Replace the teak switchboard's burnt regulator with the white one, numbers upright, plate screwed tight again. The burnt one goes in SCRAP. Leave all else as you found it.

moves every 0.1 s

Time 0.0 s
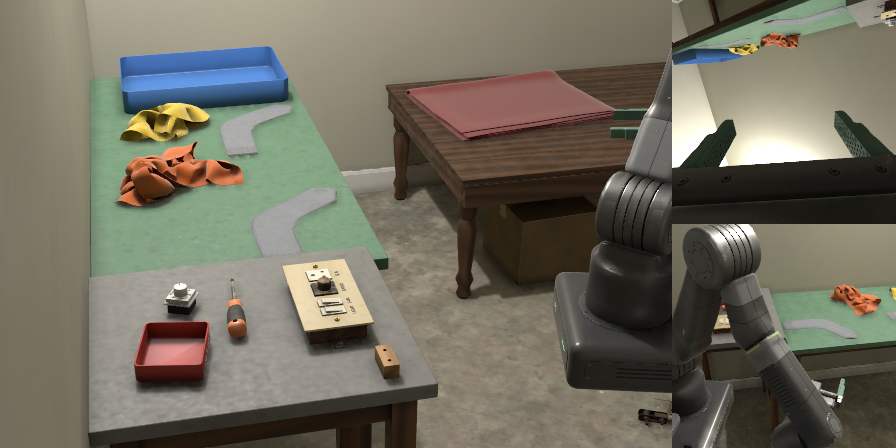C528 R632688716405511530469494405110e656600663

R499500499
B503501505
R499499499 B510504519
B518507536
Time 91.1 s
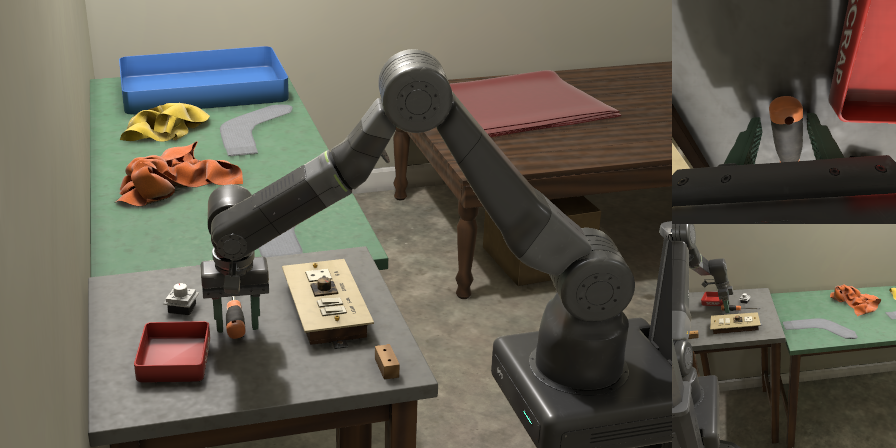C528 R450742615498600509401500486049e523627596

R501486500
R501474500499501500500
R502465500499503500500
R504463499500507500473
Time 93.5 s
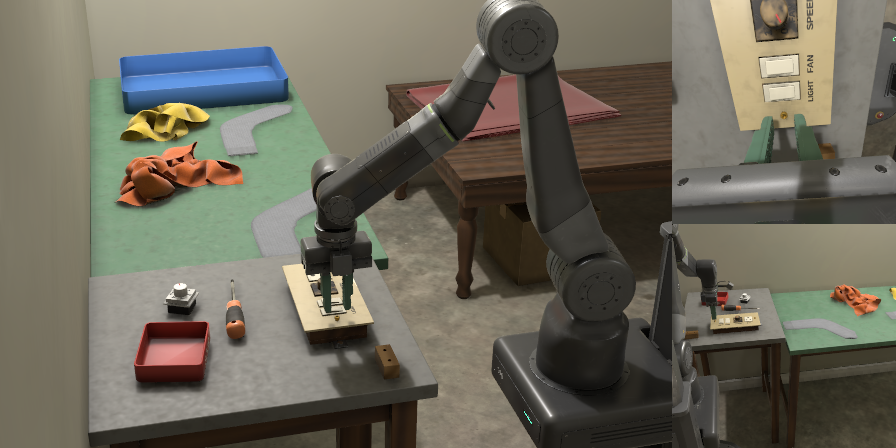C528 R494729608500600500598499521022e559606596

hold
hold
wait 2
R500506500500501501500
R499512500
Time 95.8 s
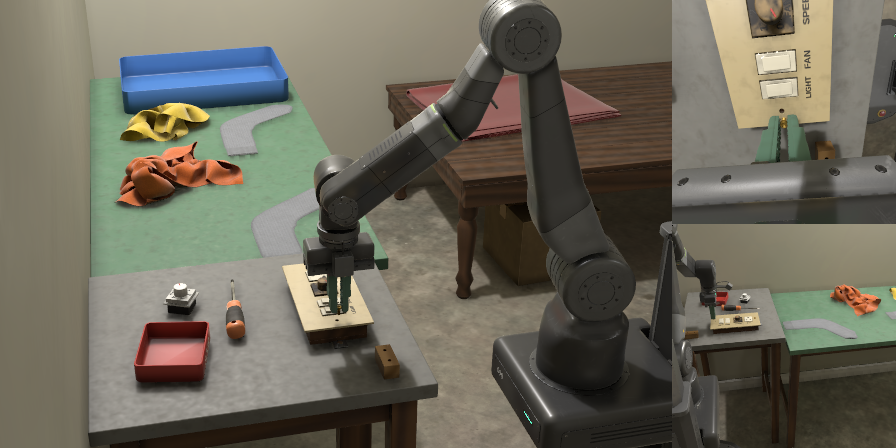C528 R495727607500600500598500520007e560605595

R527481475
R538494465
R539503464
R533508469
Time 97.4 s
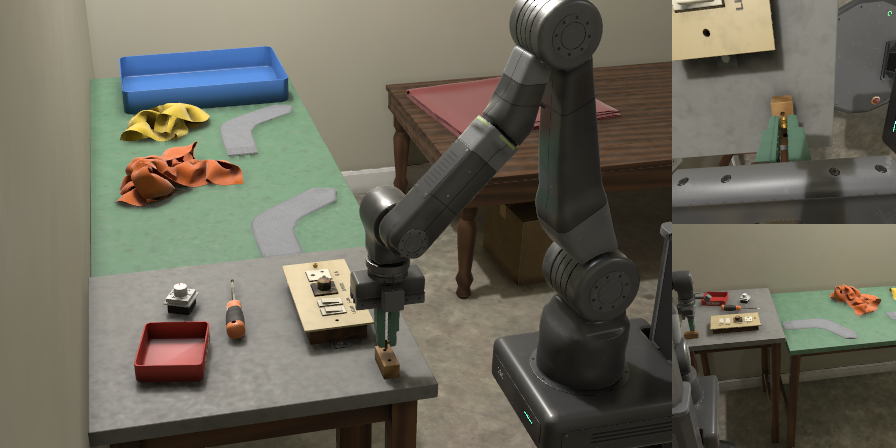C528 R513733588500600500598500520007e571602590

R500500500
hold
hold
hold
R501501502500499500500
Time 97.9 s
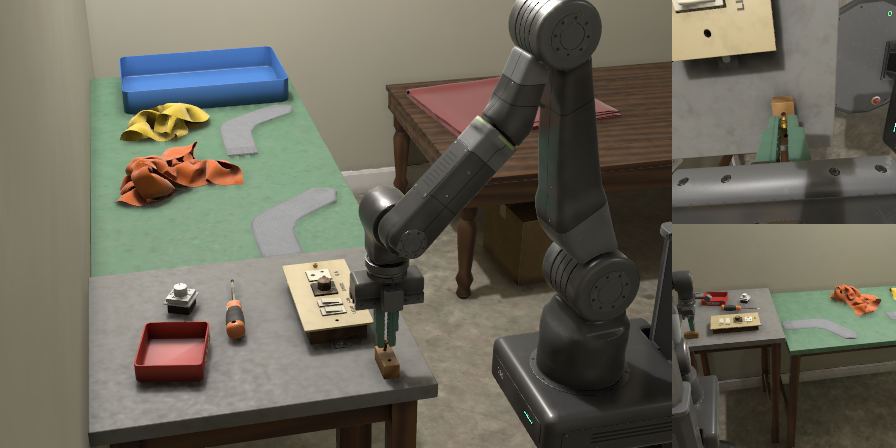C528 R513734588500600500598500520007e571602590

R501501503
R500502502
R500503501
R501503500
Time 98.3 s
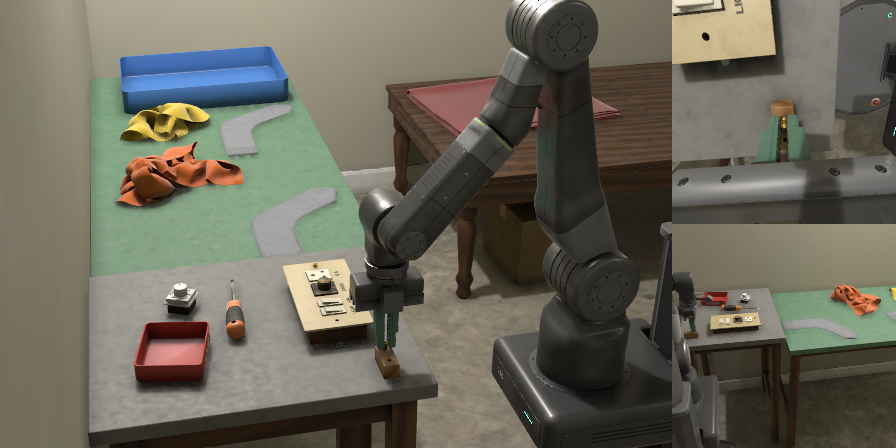C528 R513735589500600500598500521007e570603590

R501503500
R501504500
R501504500
hold
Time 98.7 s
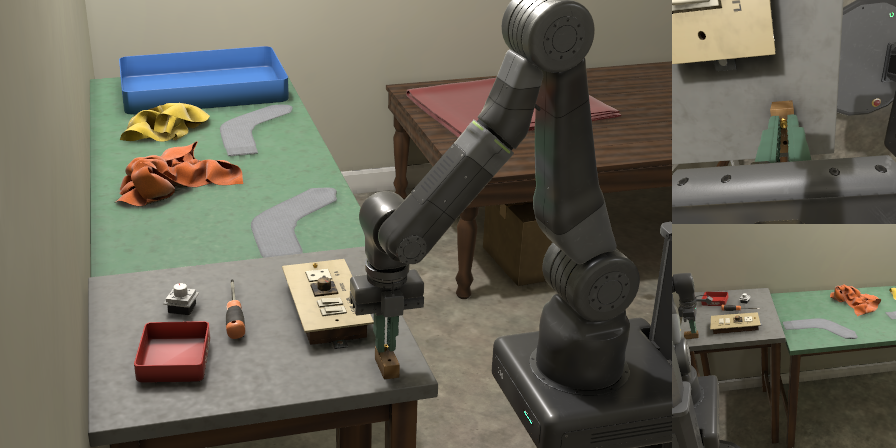C528 R513736589500600500598500521007e568603589

hold
R501501501500500500514
hold
hold
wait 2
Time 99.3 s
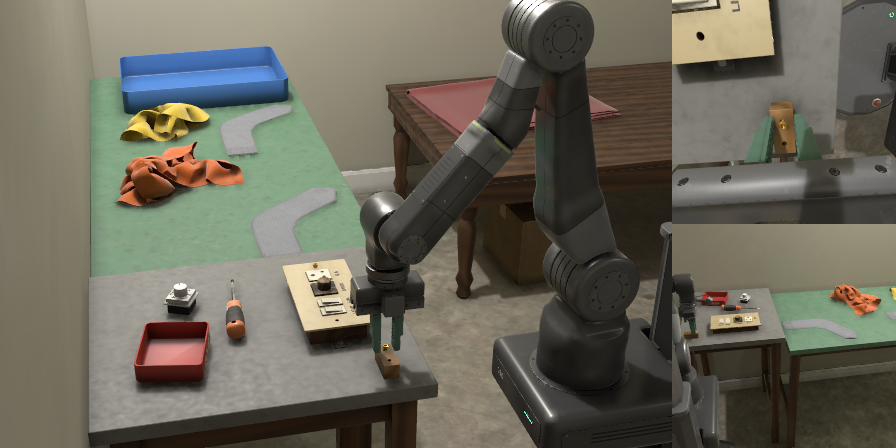C528 R513737589500600500598500521021e568603589

R500500500
R500497500
R500487500
R500476501
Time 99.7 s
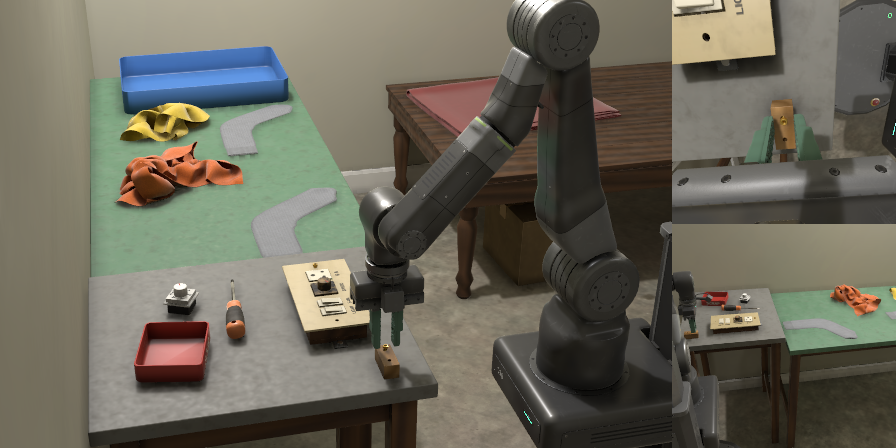C528 R513733589500600500598500521021e570602590

R496471508500500502500
R491473518501501504500
R482481533501502508500
R475491545502502511500
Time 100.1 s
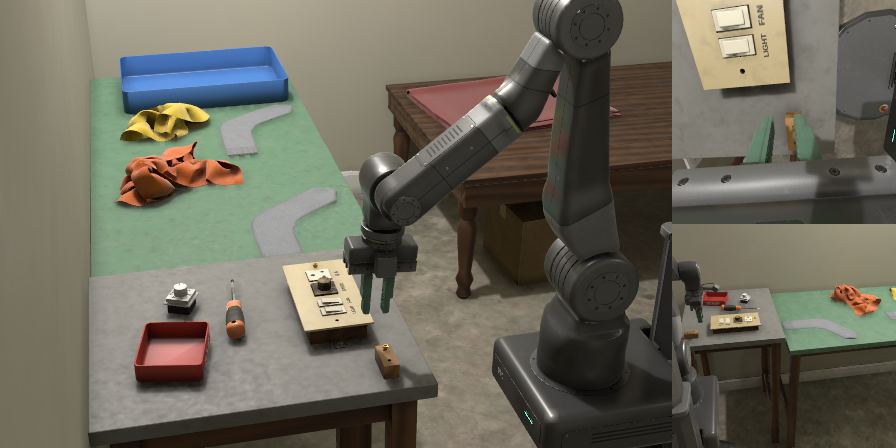C528 R508723600491600501598509519021e579600594

R473495551502502511500
R474496551502502509500
R474498551502501505500
R475500551
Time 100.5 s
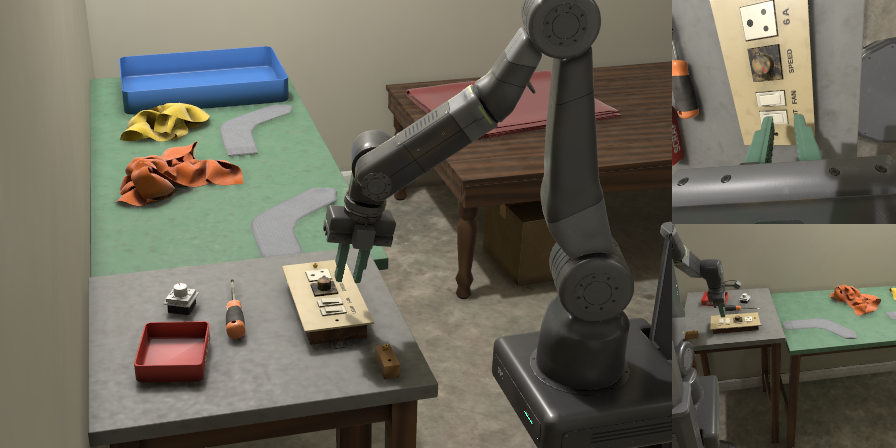C528 R497722623481598504597518518021e574601599

R476502551500499497500
R478504550499499493500
R478505550499498490500
R480506547499498489500
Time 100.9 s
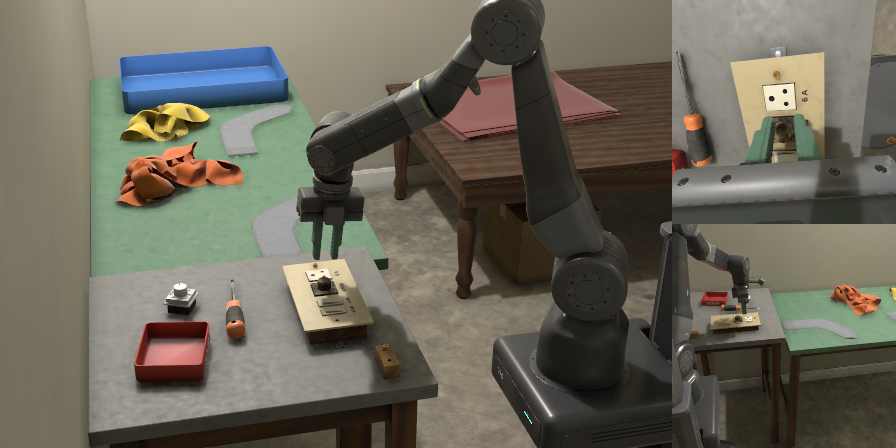C528 R487723646492600501598508520021e558606608

R485512535499498491500
R491517521500499495500
R497513510500500498500
R500505503500500499500
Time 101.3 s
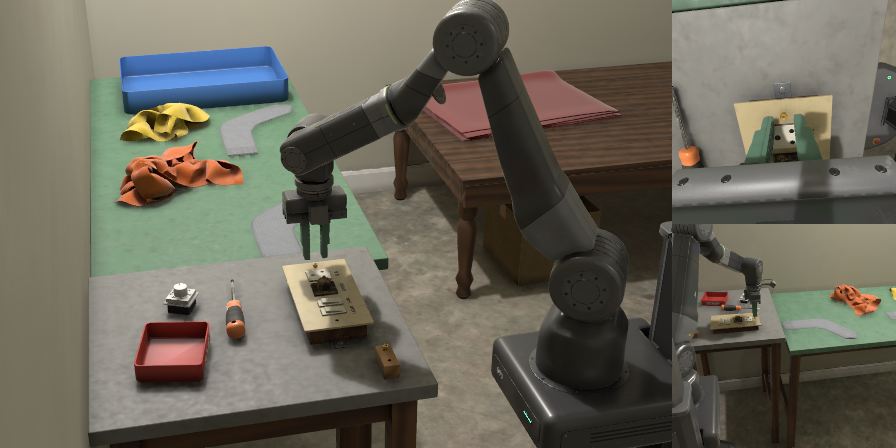C528 R484729655500600500598500521021e546613616

hold
hold
hold
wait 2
R501499498
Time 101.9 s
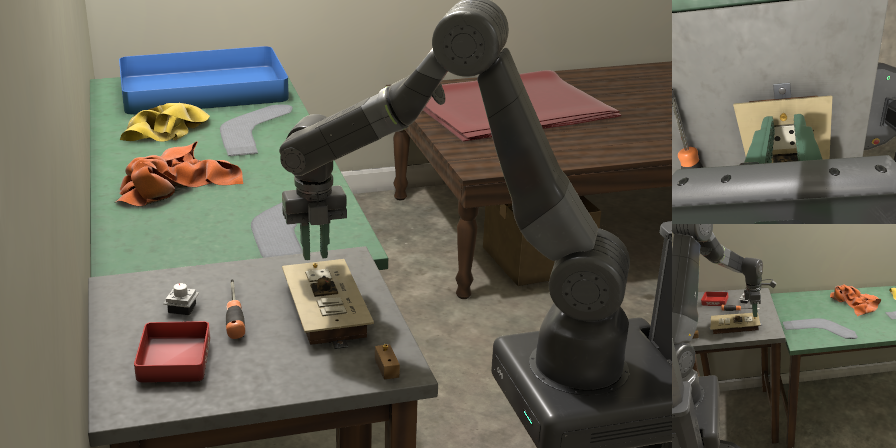C528 R484729655500600500598500521021e546613616

hold
hold
hold
R501505499
R501511499
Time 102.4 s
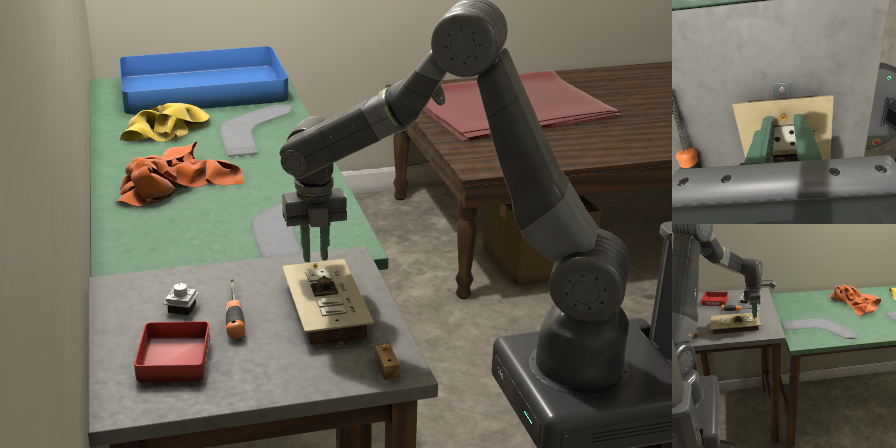C528 R484731654500600500598500521021e545613616

R501512499
R501508499
R501503500
R501500500
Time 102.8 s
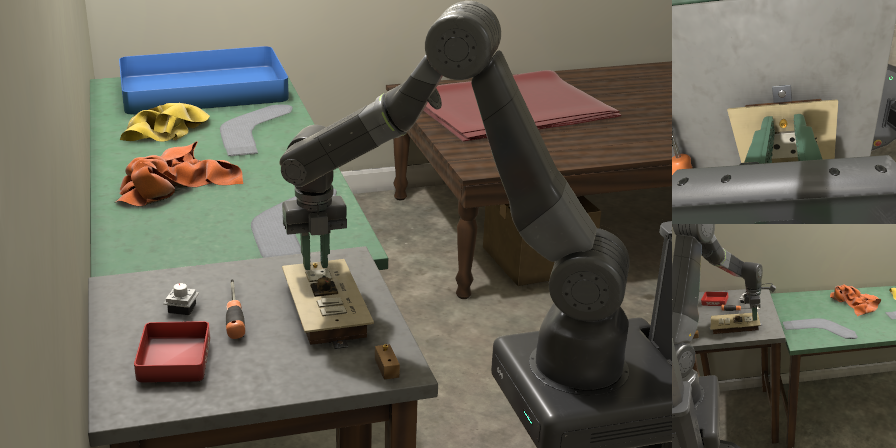C528 R484734654500600500598500521021e543615616

hold
R501499499501500500478
hold
hold
hold
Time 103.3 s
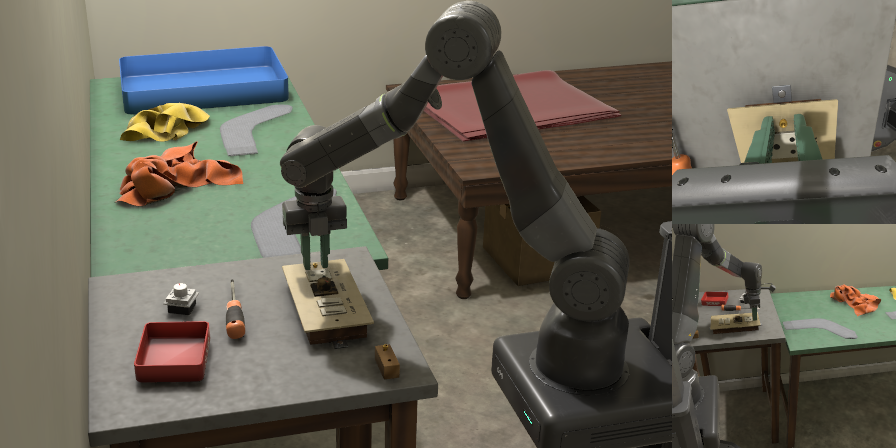C528 R484734654500600501598500521021e543615616

hold
hold
hold
hold
R501494500
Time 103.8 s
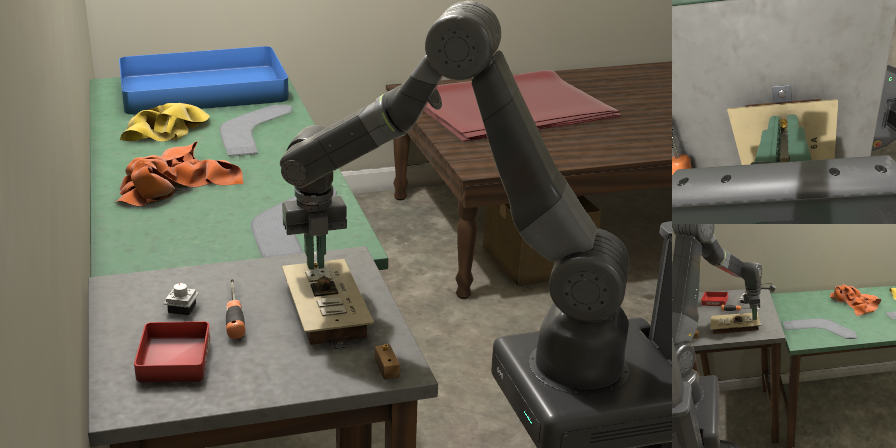C528 R484734654500600501598500521008e543615616

R502486498
R504477493
R508473484500501500500
R515481468500502500500
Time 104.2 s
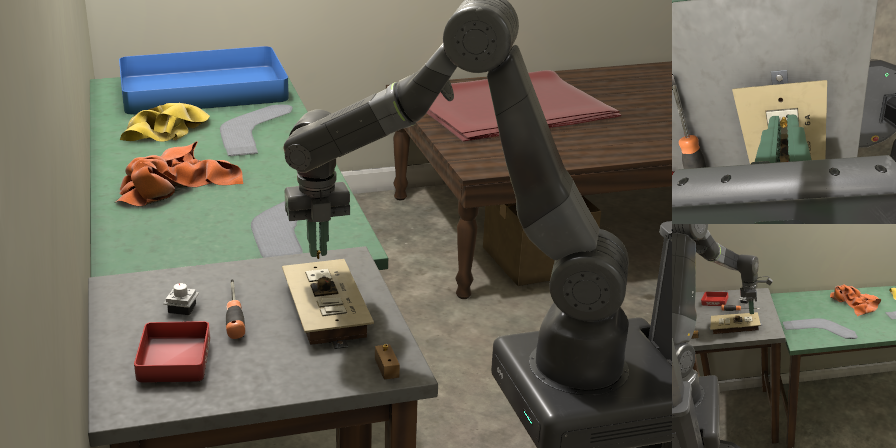C528 R486724649500600501598500520008e549611613

R522493454500502500500
R525499448500502500500
R526500447499502500500
R525500448499502500500
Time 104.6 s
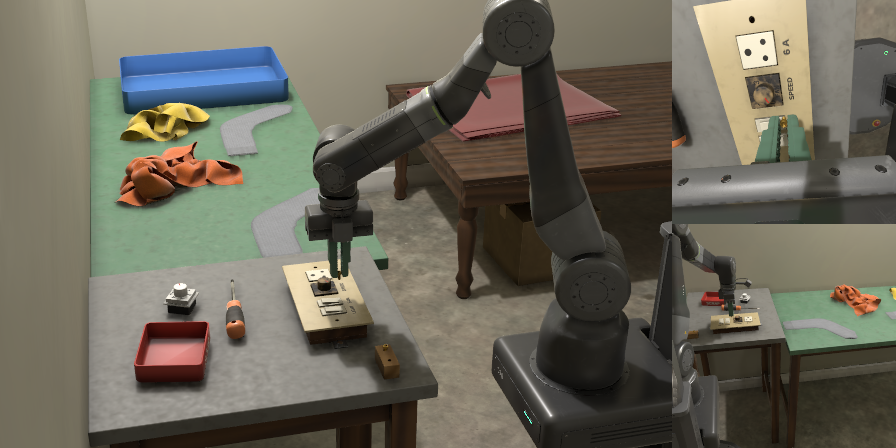C528 R496724626500600501599500517008e560605603

R525499448
R525499447
R525499447499499500500
R524500448499498500500
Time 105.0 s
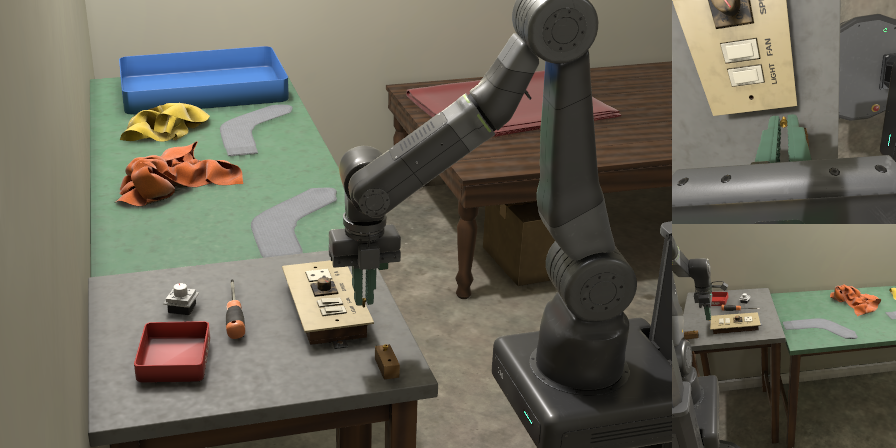C528 R506724602500600501598500517008e572602595

R524501449499497500500
R522503453499497500500
R519507459499498500500
R512517474
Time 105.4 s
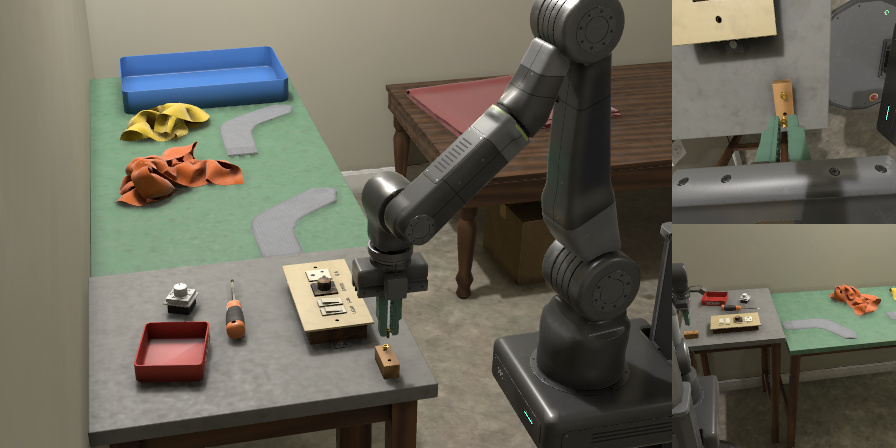C528 R515726583499600501598501521008e579601591

R504525489
R500519497
R500508500500499500500
hold
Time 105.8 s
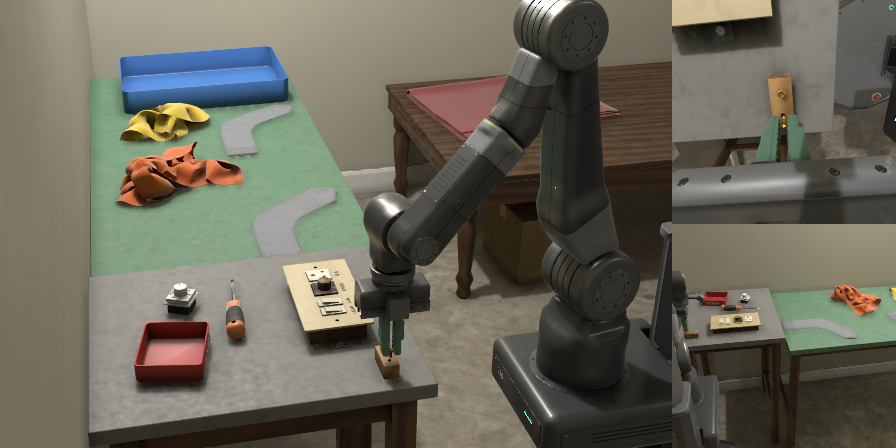C528 R515733582499600500598500522008e573602588

R501500500500500500500
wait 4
R499500501
hold
R500500501
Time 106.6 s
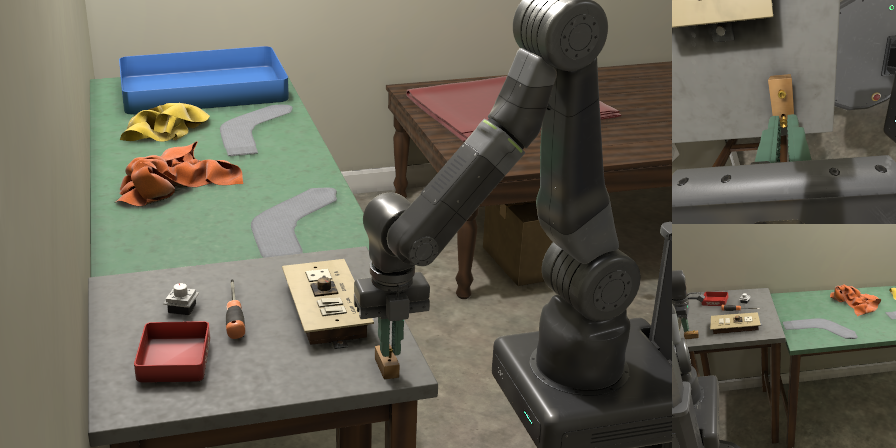C528 R515733582500600500598500521008e572602588

hold
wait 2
R500502500
R500503501
R500504501
